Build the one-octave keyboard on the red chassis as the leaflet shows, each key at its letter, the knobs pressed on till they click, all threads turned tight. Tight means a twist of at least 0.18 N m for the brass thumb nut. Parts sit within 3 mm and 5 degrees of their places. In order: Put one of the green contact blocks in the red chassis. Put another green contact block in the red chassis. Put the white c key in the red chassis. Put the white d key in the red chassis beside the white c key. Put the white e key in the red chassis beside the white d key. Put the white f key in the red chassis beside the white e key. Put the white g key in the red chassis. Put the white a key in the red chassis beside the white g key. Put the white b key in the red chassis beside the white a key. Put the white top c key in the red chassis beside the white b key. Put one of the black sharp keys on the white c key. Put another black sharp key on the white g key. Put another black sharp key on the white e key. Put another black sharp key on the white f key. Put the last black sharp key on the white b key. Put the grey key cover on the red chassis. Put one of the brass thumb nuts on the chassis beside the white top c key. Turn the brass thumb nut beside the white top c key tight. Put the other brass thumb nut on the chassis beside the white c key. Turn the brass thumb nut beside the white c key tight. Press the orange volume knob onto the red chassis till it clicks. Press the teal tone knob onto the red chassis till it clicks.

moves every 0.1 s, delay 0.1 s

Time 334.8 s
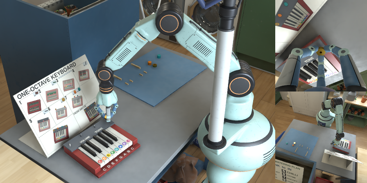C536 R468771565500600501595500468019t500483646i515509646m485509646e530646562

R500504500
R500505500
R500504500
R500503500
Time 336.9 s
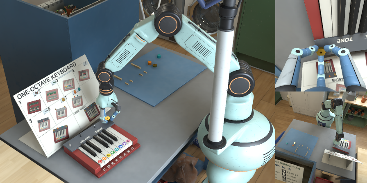C536 R468773565500600500400500508019t500483646i515509646m485509646e529648562

R500501500500559501500
R500501500500559501500
R500501500499559501500
R500501500499559500500
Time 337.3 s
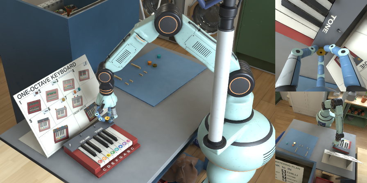C536 R468773565499600500443499582019t500483646i515509646m485509646e530647562

R500501500499560500500
R500502500500559500500
R500501500500559500500
R500501500500558501500
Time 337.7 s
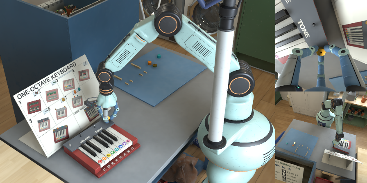C536 R468773565500600500528500596019t500483646i515509646m485509646e529648562

R500501500500558501500
R500501500500559500500
R500501500500555500500t500512495i485491492m515489491
R500500500500534500500t500504498i495497497m506496497
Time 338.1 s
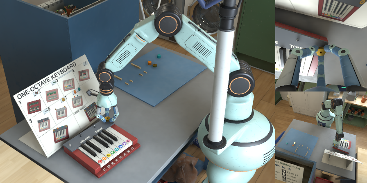C536 R468773565500600500591500541019t500483646i515508646m485509646e529648562

R500499499500509500500t500499500i501501500m499500500
R500499500500478500500t500497500i502502500m497502500
R500499500500453500500t500496500i503502500m496502500
R500500500500442500500t500494500i505503500m495503500
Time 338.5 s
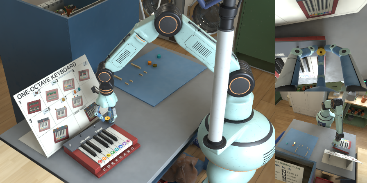C536 R468772565500600500590500544024t500480646i517510646m482510646e530647562

R500500500500441500500t500495500i504502500
R500500500500440500500t500498500
R500500500501441500500
R500500500501440500500
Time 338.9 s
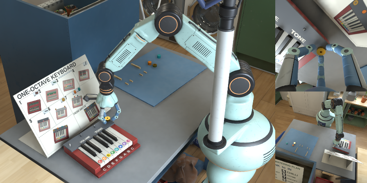C536 R468772565499600500522500598034t500475646i521512646m478512647e530647562

R500500500500441500500
R500500500500441499500
R500500500500441499500
R500500500500440500500
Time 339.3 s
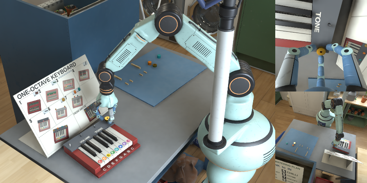C536 R468772565500600500438500579034t500475646i521512646m478512647e530647562

R500500500500440500500
R500500500500441500500
R500501500500440500500
R500500500501441500500
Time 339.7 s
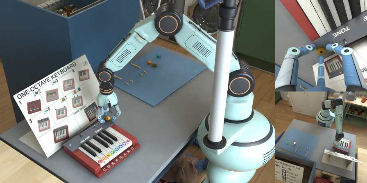C536 R468772565499600499400499501034t500475646i521512646m478512647e530647563

R500500500501441500500
R500500500501441499500
R500500500500440499500
R500500500500441500500
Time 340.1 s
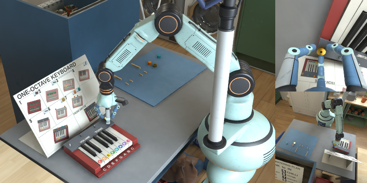C536 R468772565500600500436500423034t500475646i521512646m478512647e530648563

R500500500500440500500
R500500500501440500500
R500500500501440500500
R500500500501440500500
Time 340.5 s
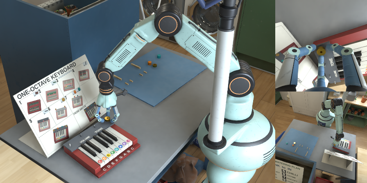C536 R468772565500600500520500402034t500475646i521512646m478512647e530647562

R500500500500440500500t500504500i496498500m504498500
R500500500500439499500
R500500500501445500500t500505500i496498500m504498500
R500500500500466500500t500504500i496498500m504497500
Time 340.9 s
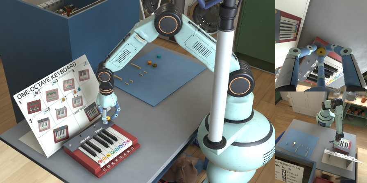C536 R468772565500600500589500454027t500479646i519511646m481511647e530647562

R500500500500488500500t500504500i496498500m504497500
Rt500499500i496498500m504497500
Rt500501499i499499499m502499499
Rt500508497i492495496m510495495
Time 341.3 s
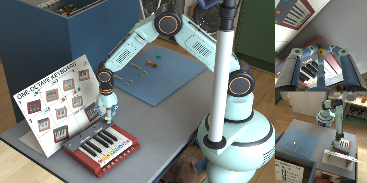C536 R468772565500600501596500473023t500480647i516509647m483509647e530647562

Rt500515493i484491490m517491490
R500500500t500518491i479488487m522488486
hold
R500499500500504500500t500514494i483490491m518490490
R500499500500525500500t500511495i486492493m515492492
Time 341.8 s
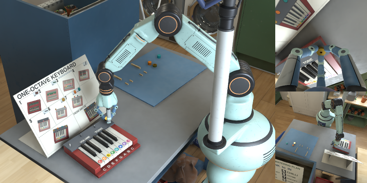C536 R468773565500600501596500471019t500482646i515508646m484509646e530648562

R500500500500547500500
R500500500500557500500t500512494i484493491m515489491
R500500500499559500500t500514494i481492490m517488490
R500500500499560501500t500515493i479491488m519486488
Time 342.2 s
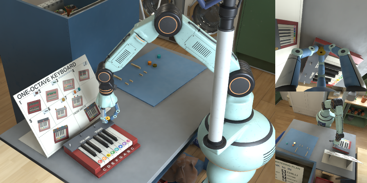C536 R468773565500600500548500412019t500483646i516507646m485510646e529648562

R500500500500560500500t500516492i478491487m520486487
R500500499500559500500
R500500500500559500500
R500500500500560500500
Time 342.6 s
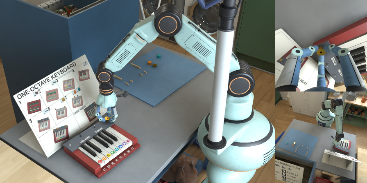C536 R468773565500600500462500408019t500483646i515507646m485510646e529648562

R499500500499560500500
R499500500499560501500
R500500500500559501500i478492487m519485487
R500500500500560500500
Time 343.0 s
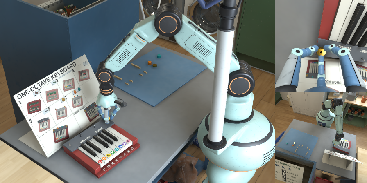C536 R468773565500600500404500472019t500483646i515507646m485509646e530647562

R499500500499560500500
R500500501499560500500
R500500501500560500500
R500500501500560500500
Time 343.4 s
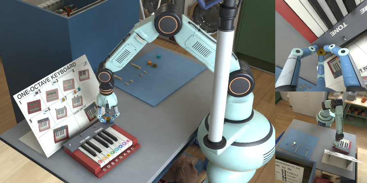C536 R468773565500600500418500558019t500483646i515508646m485509646e529648562

R500500501500559501500
R500500501500559501500
R501500501500560500500i478493488
R501500501500559500500
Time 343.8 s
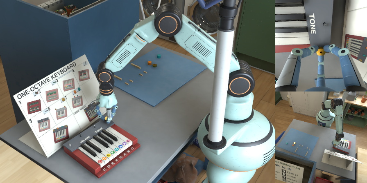C536 R468773565499600500493500600019t500483646i515508646m485509646e530648562

R501500500500560500500
R501500500500559500500
R501500500500560500500
R501500500500560501500
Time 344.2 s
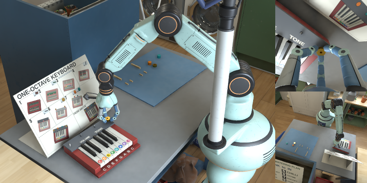C536 R468773565500600500574500568019t500483646i514508646m484509646e529648562

R501500500500555501500t500512494i484494491m515489491
R501500500500534500500t500504499i494498498m505496498
Rt500499500i501500500m499500500
Rt500497500i503502500m497501500
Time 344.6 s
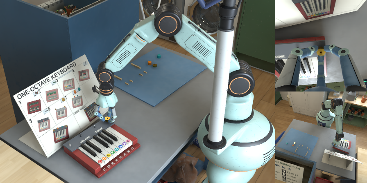C536 R468773565500600500598500521021t500481647i516508646m483509647e530648562

R500500499500500500500t500495500i504503500m496502500
Rt500495500i505504500m495503500
R500500500t500496500m497503500
hold
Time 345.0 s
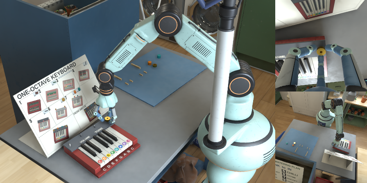C536 R468773565500600500598500521032t500476647i521512646m479512646e530648562

R500500500500496500500
R500500500500475500500
R500500500500453500500
R500500500500443500500
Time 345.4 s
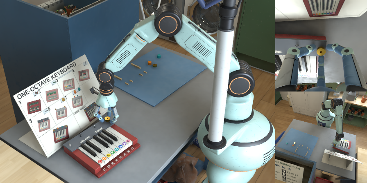C536 R468773565499600500584500554034t500475646i522512646m479513646e530647562

R500500500501441500500
R500500500501440500500
R500500500500440499500
R500500501500440499500
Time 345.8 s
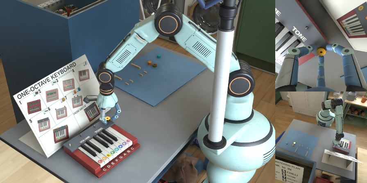C536 R468773565499600500511500599034t500475646i522512646m479513646e530647562

R500500501500441500500
R500500500500440500500
R500500500500440500500
R500500500500440500500
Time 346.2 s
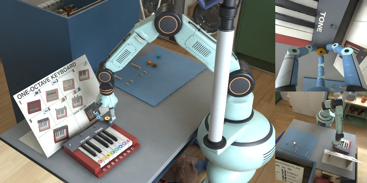C536 R468773565499600500430500571034t500475646i522512646m479513646e530647563

R500500500501440500500
R500500500501440500500
R500500500500440499500
R500500500500440499500
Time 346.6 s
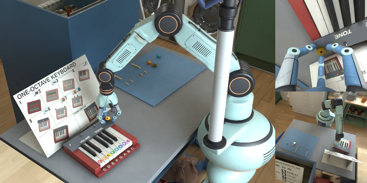C536 R468773565500600500400500490034t500475646i522512646m479513646e530648563

R500500500500440500500
R500500500501440500500
R500500500501440500500
R500500499500441500500
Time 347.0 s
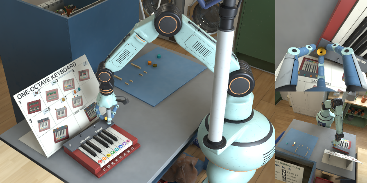C536 R468773565500600500446500416034t500475646i522512646m479513646e529648563

R500500500500441500500
R500500500501440500500
R500500500501440500500
R500500500501441499500
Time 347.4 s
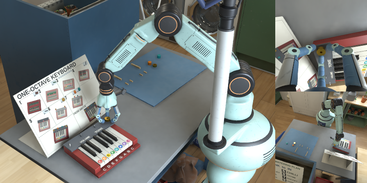C536 R468773565500600500531500405034t500475646i522512646m479513646e529648562

R500500500500440499500t500505500i496498500m504497500
R500500500500440500500
R500500500500445500500t500505500
R500500500500465500500t500505500i496498500m504498500
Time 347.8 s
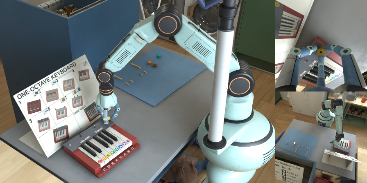C536 R468773565500600500593500462026t500480647i518511646m482510646e529648562

Rt500505500i496498500m504498500
Rt500499500m501500500
Rt500502499i499499500m502499499
R500500500500500500500t500508496i492495496m510494495
R500500500t500515493i484491491m518490490
Rt500518491i480488487m522487487
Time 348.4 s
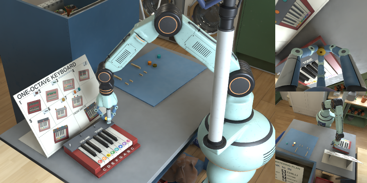C536 R468773565500600500596500473020t500483646i515509646m484509646e529648562

Rt500515493i483490490m518490490
R500499500500504500500t500512495i487492492m515493492
R500499500500525500500
R500500500500547500500
R501500501500557500500t500513494i484492492m515491492
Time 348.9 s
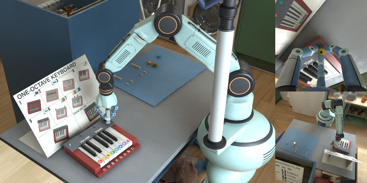C536 R468773565500600500587500450019t500483646i516509646m485509646e529648562

R501499501500560500500t500514493i482490490m517490490
R501500500500559500500t500516492i480489488m519488488
R501500500500560500500t500517491m520488487
R501499500500561500500i480489488
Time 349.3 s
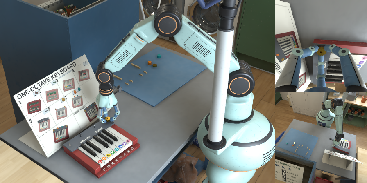C536 R468773565500600500517500401019t500483646i516509646m485509646e529648562

R501499500499561500500m520489488
R501499500499559501500
R500500500500559500500
R500500499500559500500
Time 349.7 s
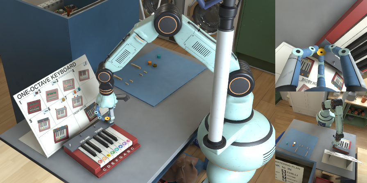C536 R468773565500600500433500426019t500484646i516509646m485509646e529648563

R500499499500559500500
R500499499499559501500
R500500500499561501500
R500500500500560500500
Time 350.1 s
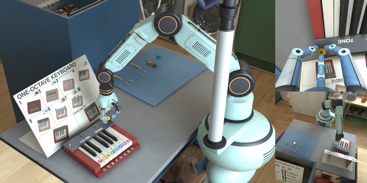C536 R468773565499600500400499505019t500483646i516509646m485509646e530648563

R499499500500560500500
R499500500500559501500
R499500500500560501500
R499499500499559500500
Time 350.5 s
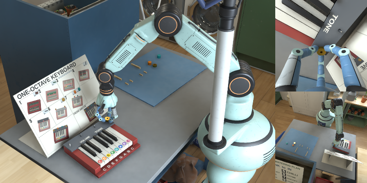C536 R468773565499600500442499581019t500483646i516509646m485509646e529648562

R499500500499560500500
R499500500500560501500
R500499501500559501500
R500500501500559500500
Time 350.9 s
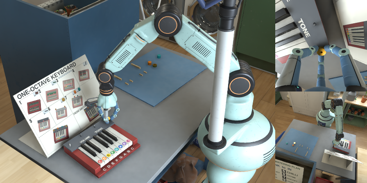C536 R468773565499600500527500596019t500483646i516509646m485509646e530648562

R500500501500560500500
R500500501500559500500t500516492i479489487
R500500501500556500500t500512494i484491491m515491491
R500500501500535500500t500504498i494497497m505497497
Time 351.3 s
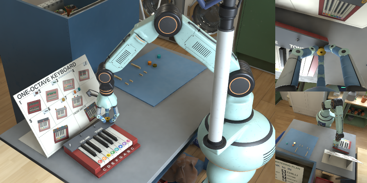C536 R468773565500600500592500540019t500483646i515509646m485509646e529648562

Rt500499500i501500500m499501500
R500500501500502500500t500497500i503502500m498502500
Rt500495500i504502500m496502500
R500500500t500494500i505503500m496503500
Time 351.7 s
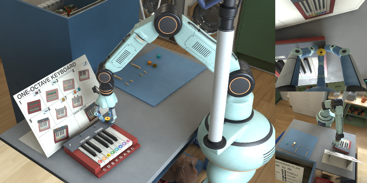C536 R468773565500600500598500520024t500480646i517510646m482510646e529648562

Rm496502500
Rm498501500
R501500500500496500500
R500500500500475500500
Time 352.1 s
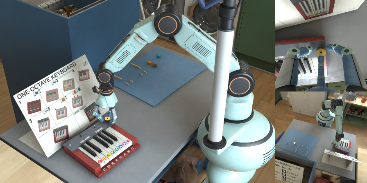C536 R468773565500600500598500521034t500475646i522512646m478512646e529648562

R500500500500453500500
R500500500501443500500
R500500500501441500500
R500500500500441500500
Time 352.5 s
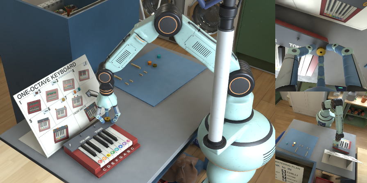C536 R468773565499600501562500578034t500475646i522513646m478512646e529648562

R500500500500441500500
R500500500500441500500
R500500500500440499500
R500500500501440499500
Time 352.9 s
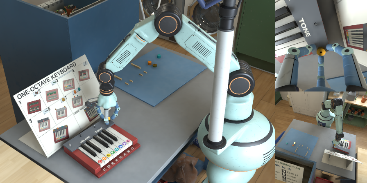C536 R468773565499600500479500598034t500475646i522513646m478512646e529648563

R500500500501440500500
R500500500500441500500
R500500500500441499500
R500500500500441499500
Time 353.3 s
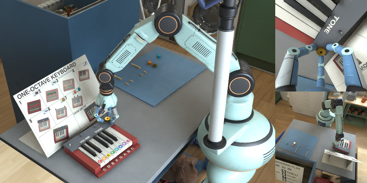C536 R468773565499600500410500544034t500475646i522513646m478512646e529648563

R500500500500440500500
R500500500500440500500
R500500500500441500500
R500500500501440500500
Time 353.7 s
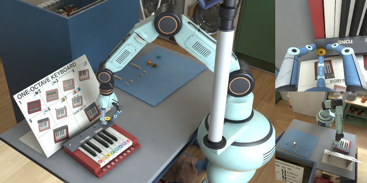C536 R468773565500600500409500458034t500475646i522513646m478512646e529648563

R500500500501440500500
R500500500500440500500
R500500500500441499500
R500500500501441500500
